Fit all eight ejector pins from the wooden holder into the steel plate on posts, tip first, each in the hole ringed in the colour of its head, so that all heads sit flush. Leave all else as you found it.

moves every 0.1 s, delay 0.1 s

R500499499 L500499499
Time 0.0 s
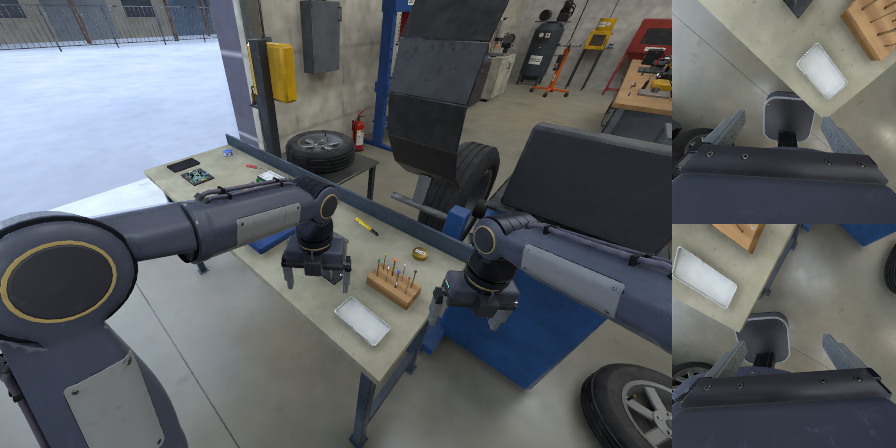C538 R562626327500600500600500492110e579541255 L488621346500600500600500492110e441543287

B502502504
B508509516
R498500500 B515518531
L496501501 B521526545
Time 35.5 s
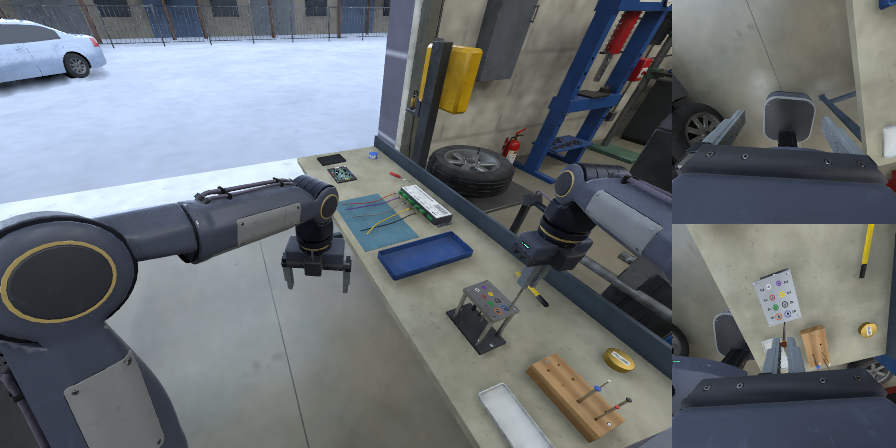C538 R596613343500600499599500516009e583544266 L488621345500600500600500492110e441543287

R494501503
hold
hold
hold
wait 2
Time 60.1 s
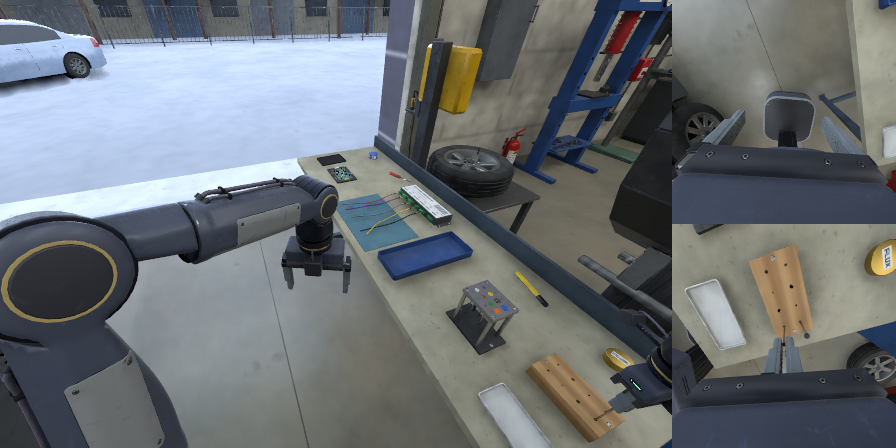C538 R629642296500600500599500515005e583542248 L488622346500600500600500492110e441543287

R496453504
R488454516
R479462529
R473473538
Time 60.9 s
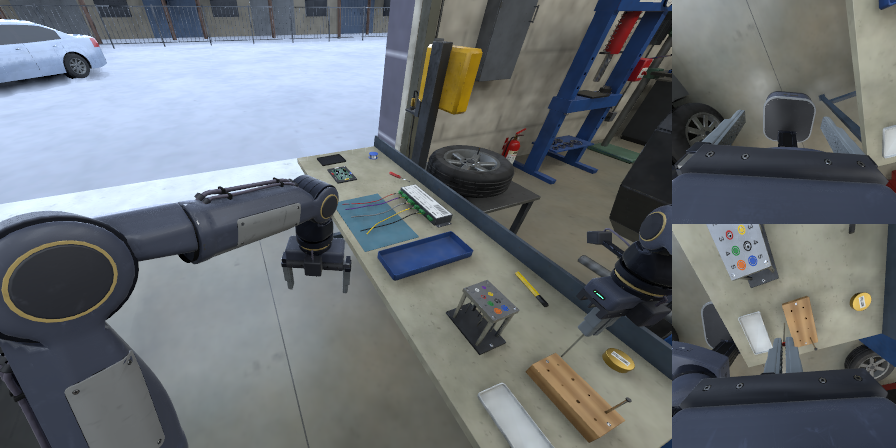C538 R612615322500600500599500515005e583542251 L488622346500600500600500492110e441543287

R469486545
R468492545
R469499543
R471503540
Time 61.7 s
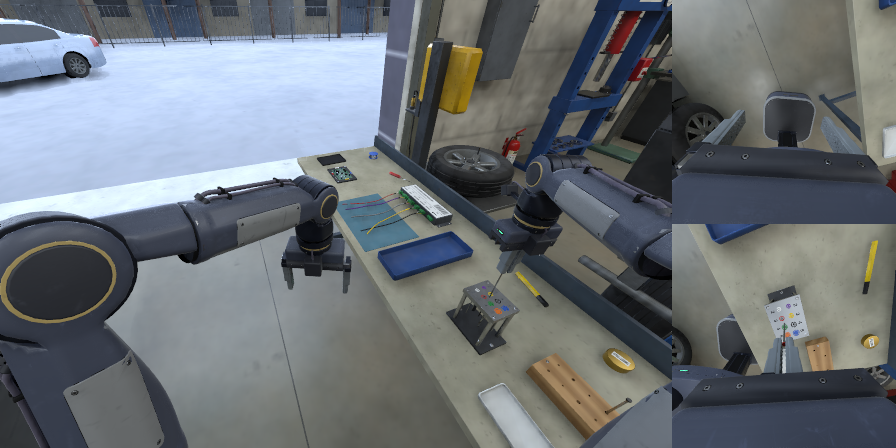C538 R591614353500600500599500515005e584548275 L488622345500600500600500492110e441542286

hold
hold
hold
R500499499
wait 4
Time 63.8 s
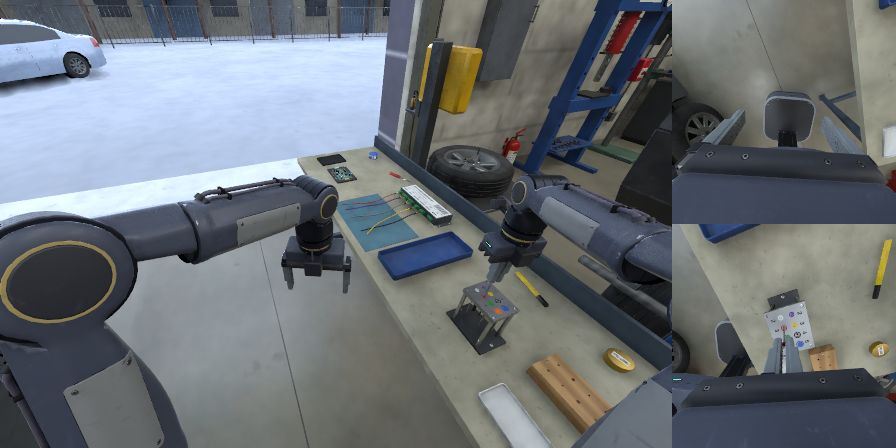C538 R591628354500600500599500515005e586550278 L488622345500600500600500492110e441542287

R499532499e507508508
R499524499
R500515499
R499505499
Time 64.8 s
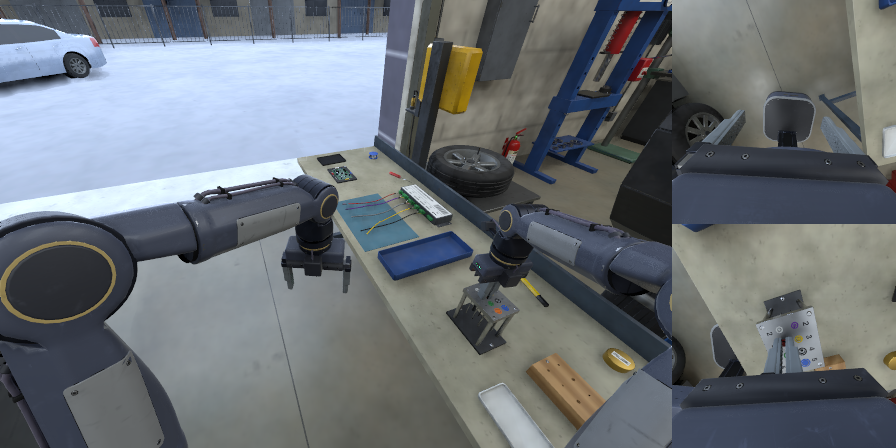C538 R590640354500600500599500515010e588552281 L488621345500600500600500492110e441542286

hold
hold
hold
R502491497
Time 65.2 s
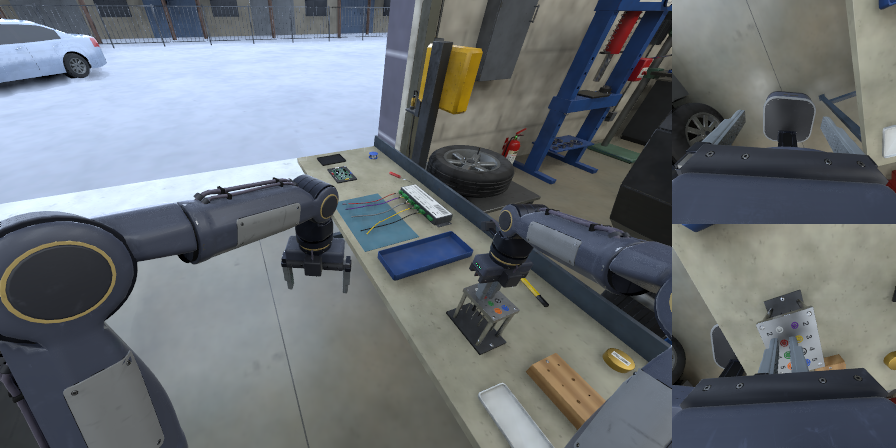C538 R590640354500600500599500515015e588552281 L488621345500600500600500492110e441542286

R505485493
R515486481500500500503
R526493469
R533497461
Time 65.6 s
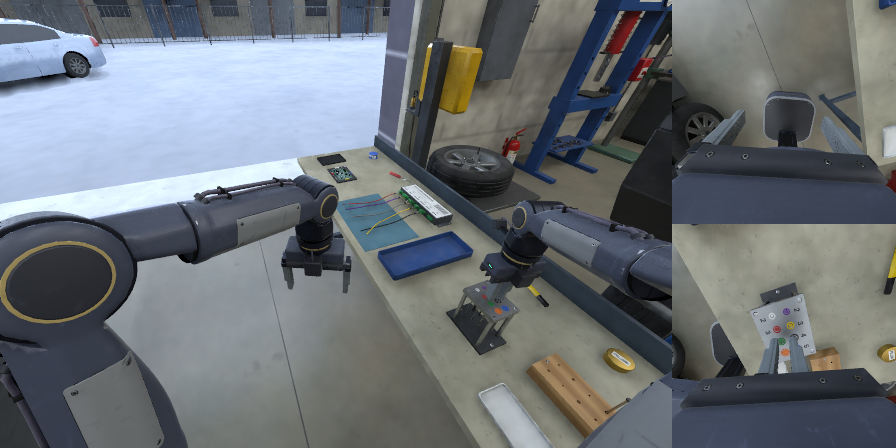C538 R597635347500600500599500516015e588549273 L488621345500600500600500492110e441542286

R533500459
R532501460
R533501460
R533502460
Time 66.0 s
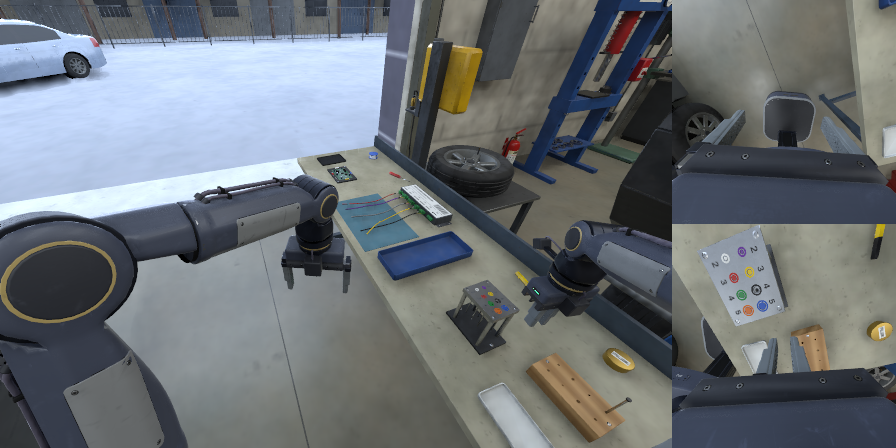C538 R612635329500600500599500516018e588546261 L488621346500600500600500492110e441543287

R533502460
R533501459
R533501459
R533503460
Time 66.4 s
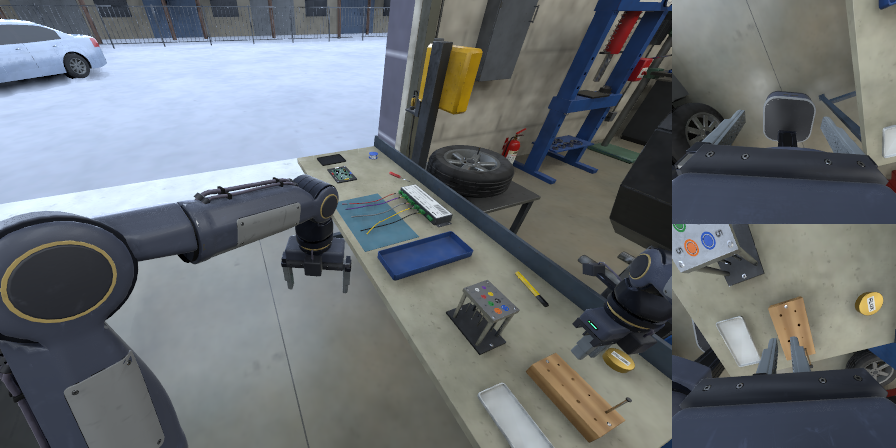C538 R627637312500600500599500516018e587544253 L488621346500600500600500492110e441543287

R530506463
R522513472
R514520482
R507519491
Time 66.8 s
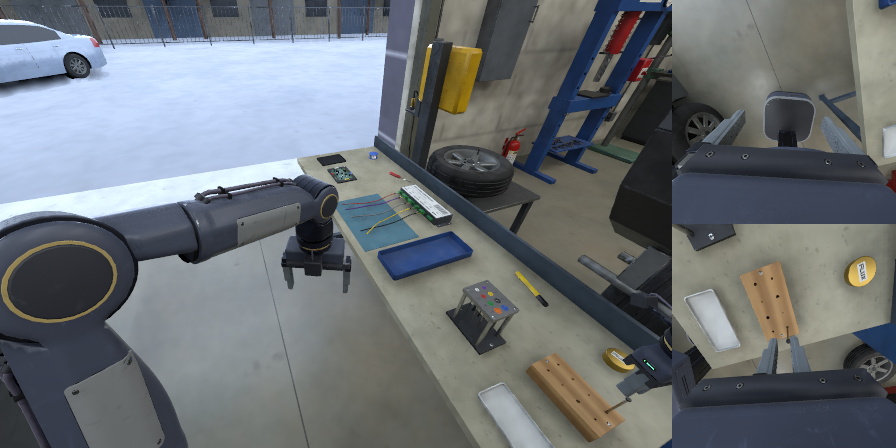C538 R637642300499600500599501516018e588545253 L488621346500600500600500492110e441543287

R502513497
R499506499
R498502499
hold
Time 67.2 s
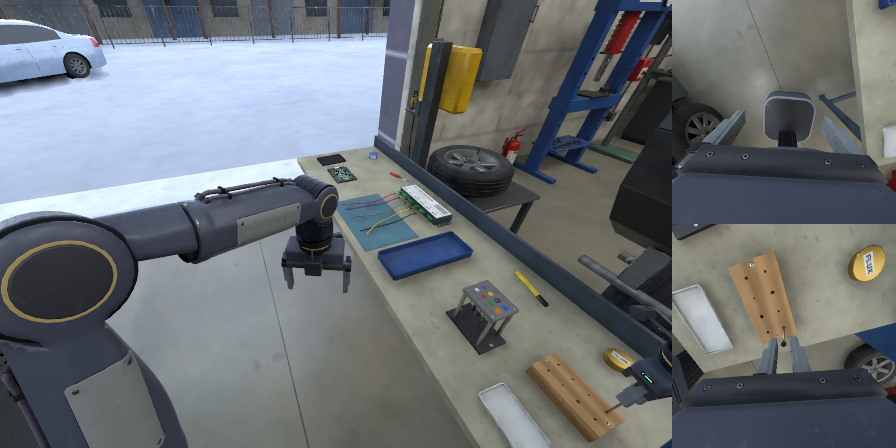C538 R638646299500600500599500515018e590545254 L488621346500600500600500492110e441543287

hold
R499498500500500500482
hold
R499499499
hold
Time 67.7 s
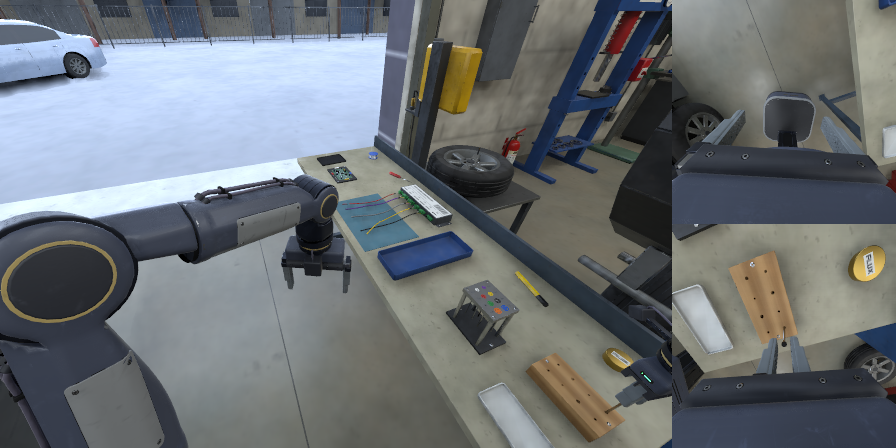C538 R638646299500600500599500515018e590545254 L488621346500600500600500492110e441543287

hold
hold
hold
hold
R499490499
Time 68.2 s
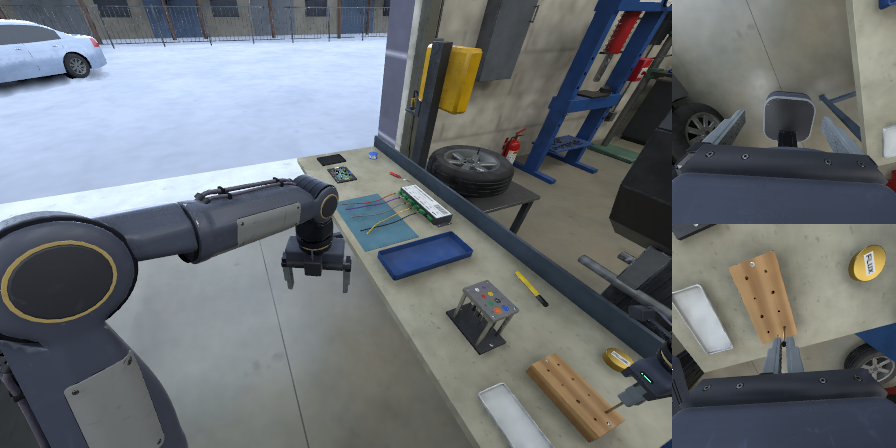C538 R638646299500600500599500515007e590545254 L488621346500600500600500492110e441543287

R499479500
R498464501
R496454503
R488455513
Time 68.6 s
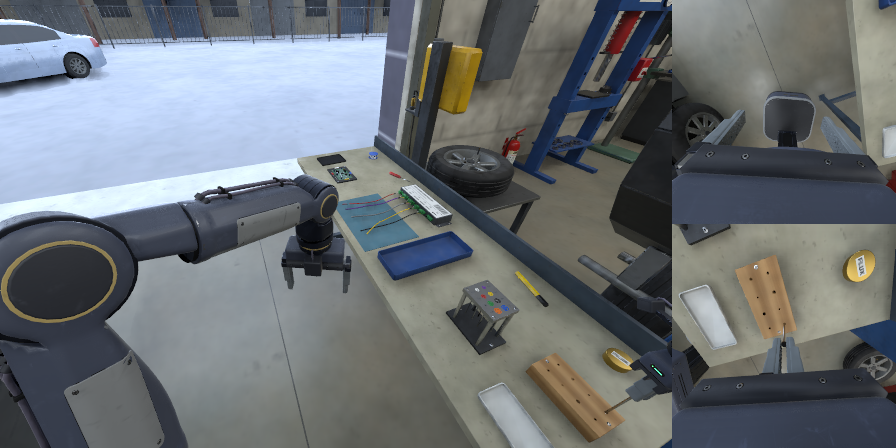C538 R637635300500600500599500515007e585543250 L488621346500600500600500492110e441543287

R480461524
R474473533500500500500
R469480538
R468484539
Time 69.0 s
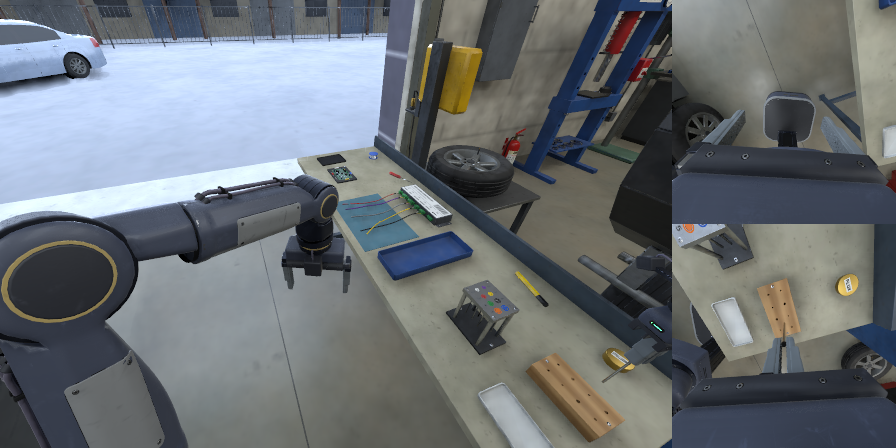C538 R628620312500600500599500515007e584542250 L488621346500600500600500492110e441543287

R468484539
R468484540
R468485540
R467490541
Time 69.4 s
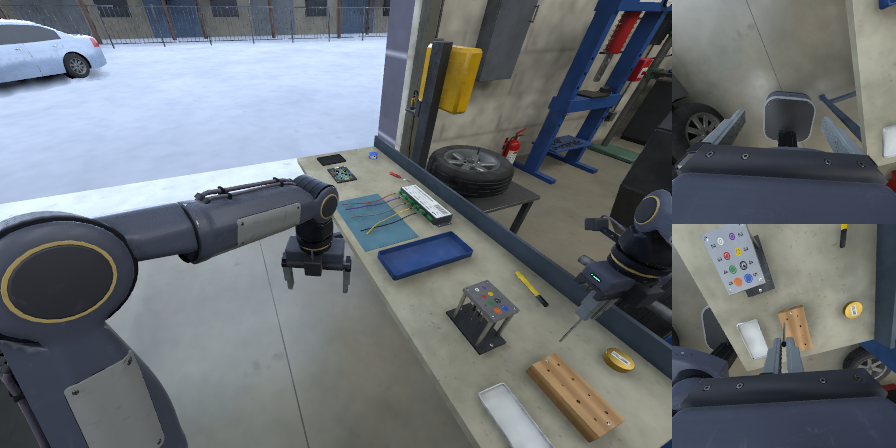C538 R615613329500600500599500515007e586544258 L488621346500600500600500492110e441543287

R467495540
R472501534
R476505528
R483505520
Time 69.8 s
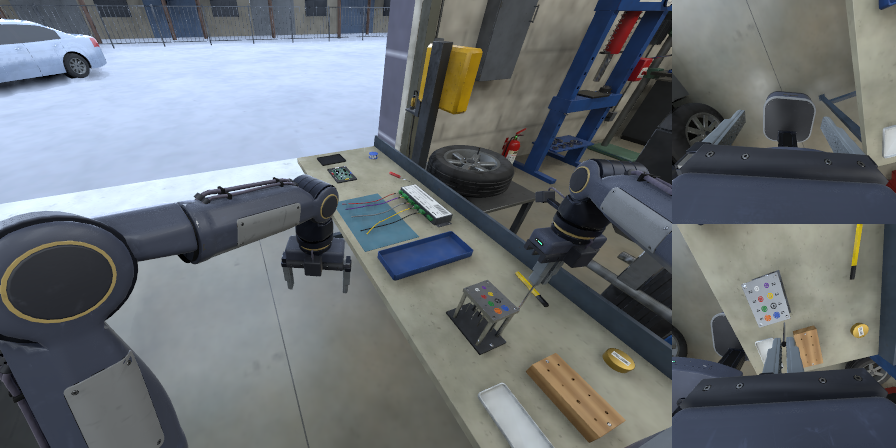C538 R601612346500600500599500515007e587548270 L488621345500600500600500492110e441542286

R489503512
R495501505
hold
hold
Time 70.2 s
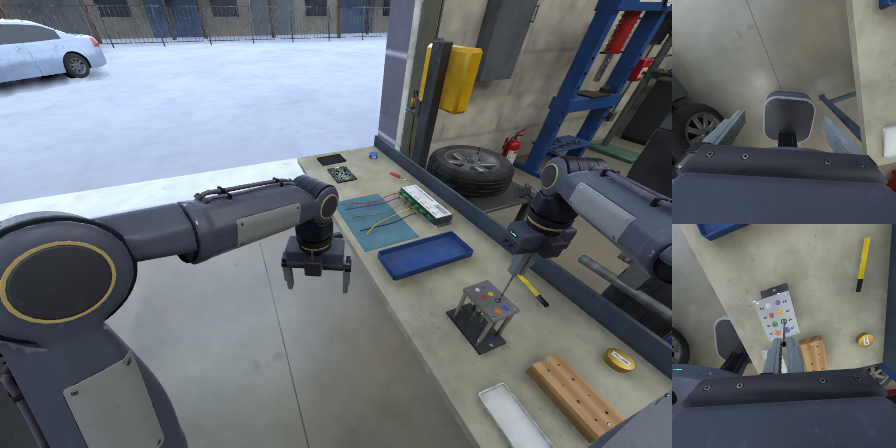C538 R598614351500600500599500515007e587549273 L488621345500600500600500492110e441542286

hold
hold
R499499499
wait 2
R499502499
R498505499
R498507499
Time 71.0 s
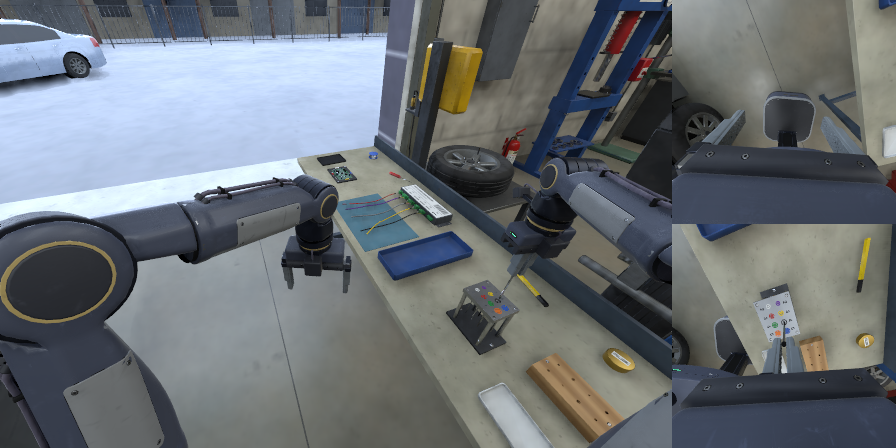C538 R597615351500600500599500515007e587549273 L488621345500600500600500492110e441542287

R499507498
hold
R500502499
hold
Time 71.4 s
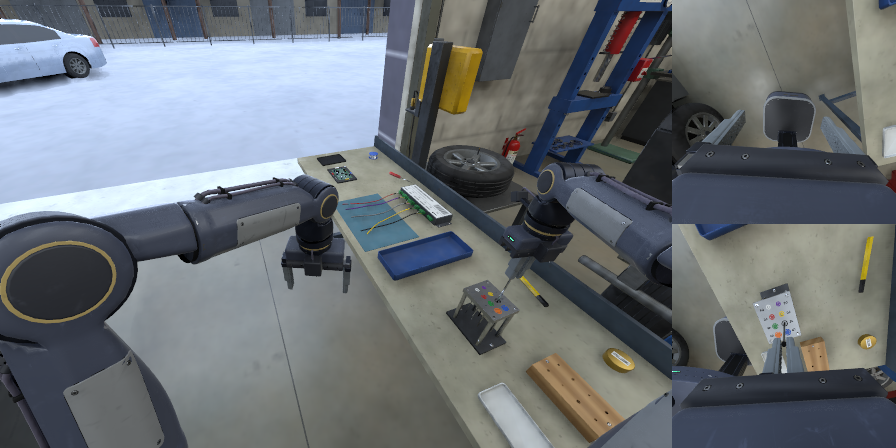C538 R597617351500600500599500515007e587549273 L488621346500600500600500492110e441542287

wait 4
R500499499
R500497499
hold
R499499499
R499501499
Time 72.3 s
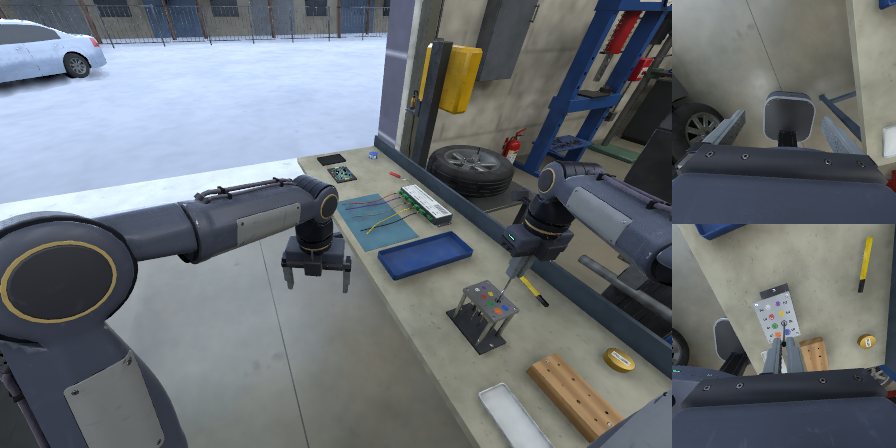C538 R597616351500600500599500515007e587549273 L488621345500600500600500492110e441542287

R500503499
hold
hold
hold
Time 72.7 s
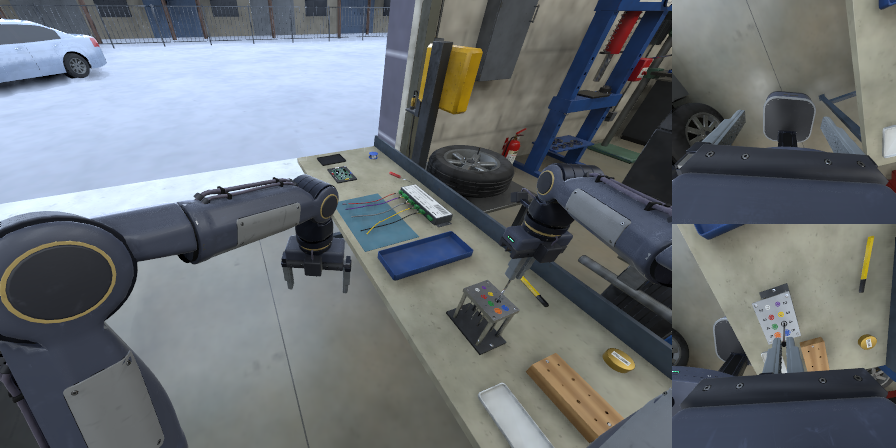C538 R598617351500600500599500515007e587549273 L488621345500600500600500492110e441542286

R499505499
R499513499
R499525499
R500534499
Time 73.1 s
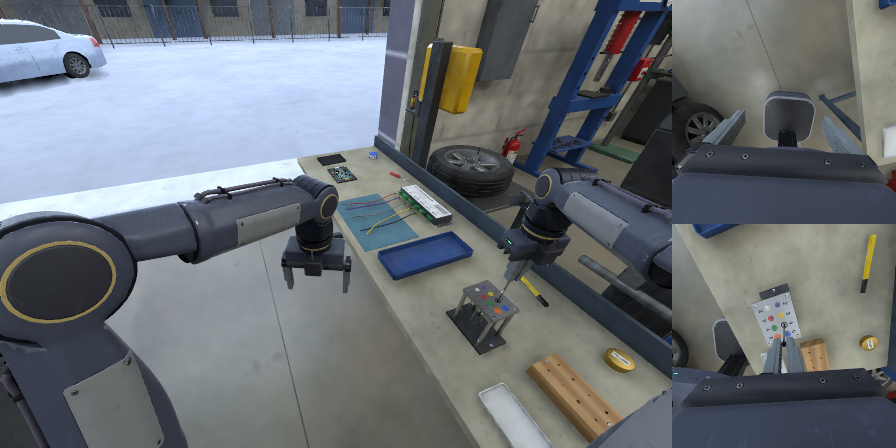C538 R597621351500600500599500515007e588549274 L488621345500600500600500492110e441542287

R500537499e508507507
R499533499
R499524499
R499513499
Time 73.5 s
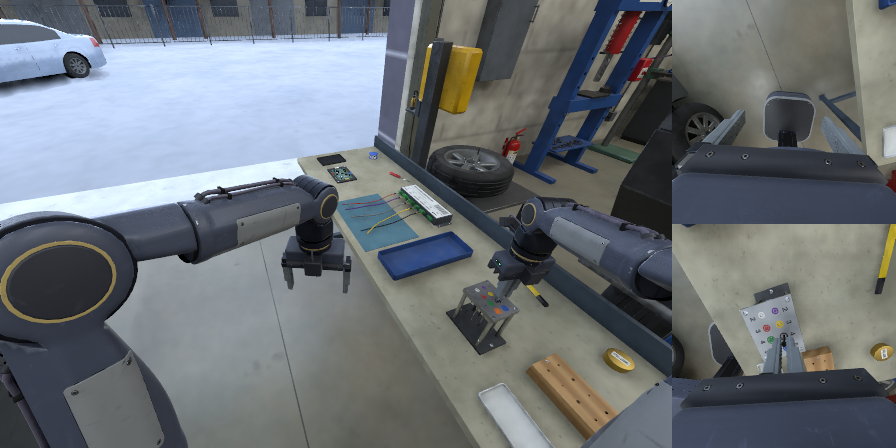C538 R597637351500600500599500515007e590552277 L488622345500600500600500492110e441543287

R499506499
hold
hold
hold
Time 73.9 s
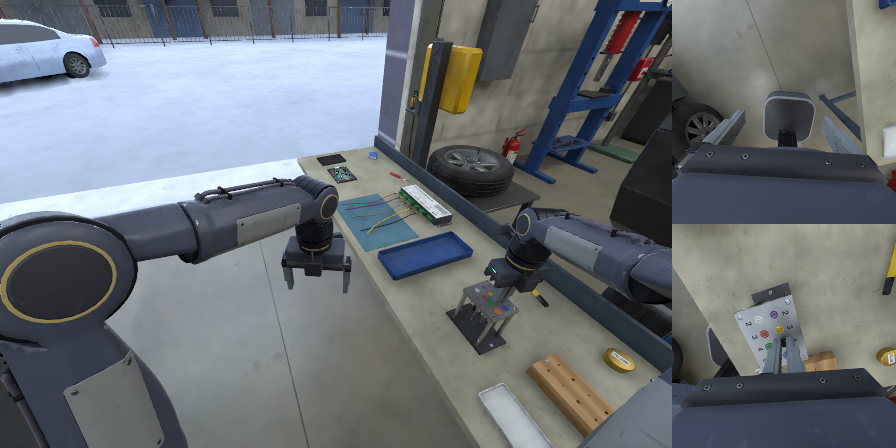C538 R597640351500600500599500515007e590553278 L488622345500600500600500492110e441543287

R499499499500500500510
hold
hold
hold
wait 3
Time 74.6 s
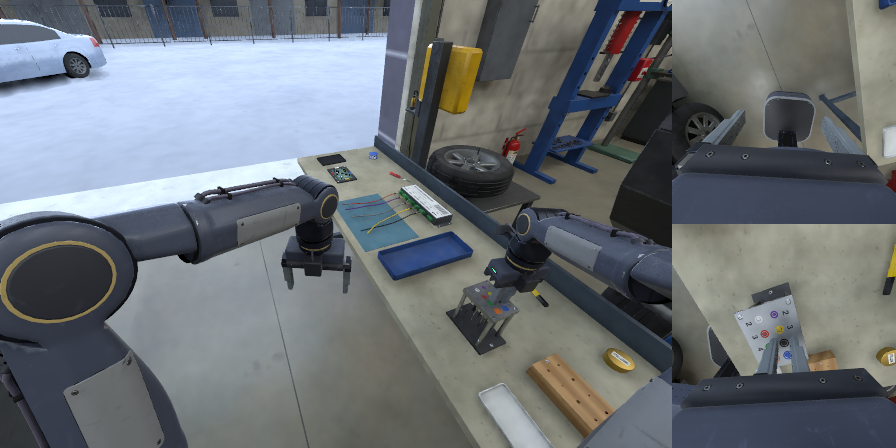C538 R597640351500600500599500515017e590553278 L488622345500600500600500492110e441543287

hold
R500492499500500500540
R500483499500500500540
R502471497500500500529
R507463495
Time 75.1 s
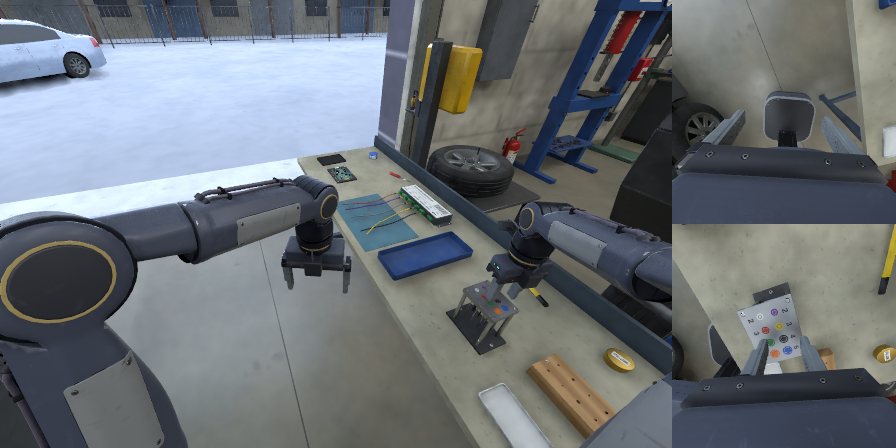C538 R598633350500600500599500515059e590551276 L488622345500600500600500492110e441542286

R514460491
R518462487
R517469487
R514475490
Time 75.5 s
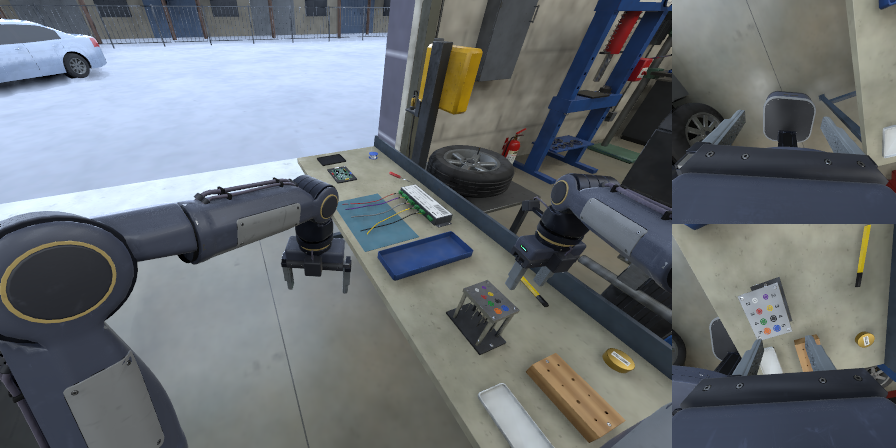C538 R605617346500600500599500515060e589548270 L488622345500600500600500492110e441543287

R510483493
R506489495
R502495497
hold
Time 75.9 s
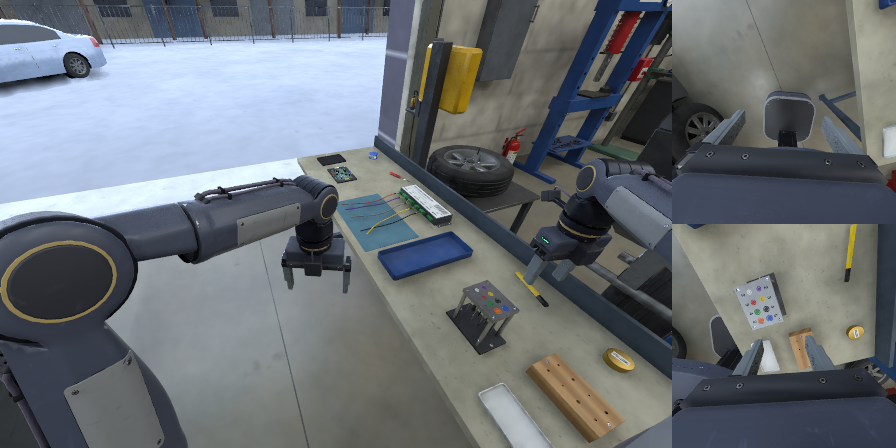C538 R608612344499600500599501515060e589548269 L488622346500600500600500492110e441543287

hold
hold
hold
hold
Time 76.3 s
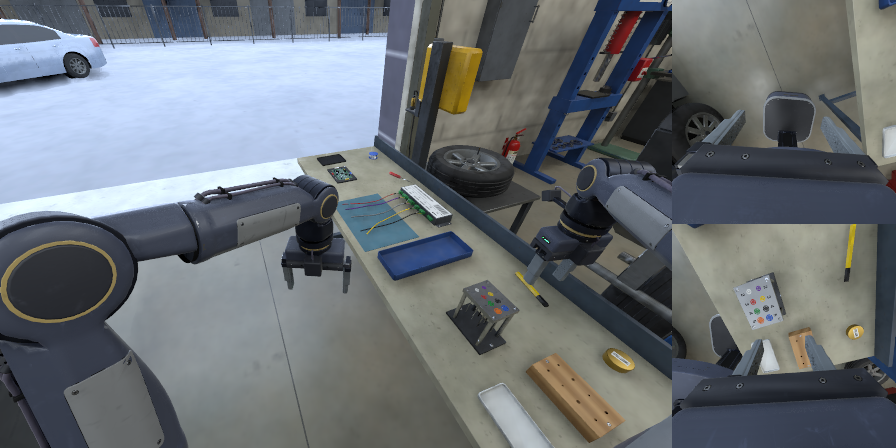C538 R608612344500600500599500515060e589548269 L488622345500600500600500492110e441543287

hold
hold
hold
hold
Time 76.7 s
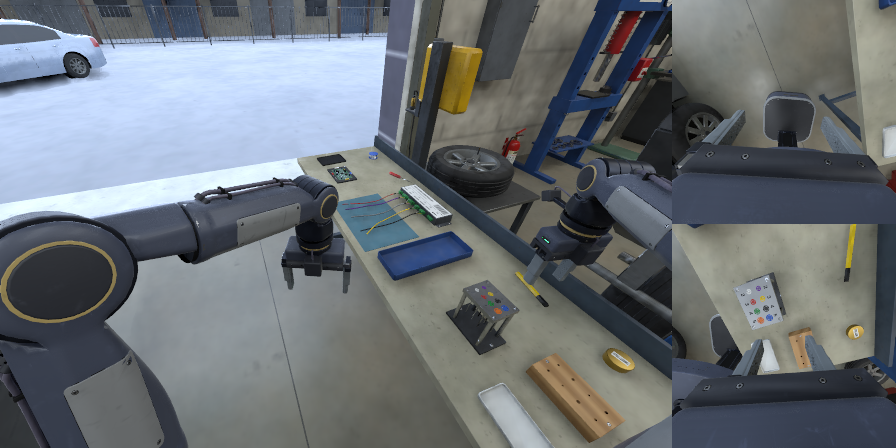C538 R608612344500600500599500515060e589548269 L488622345500600500600500492110e441543287

done
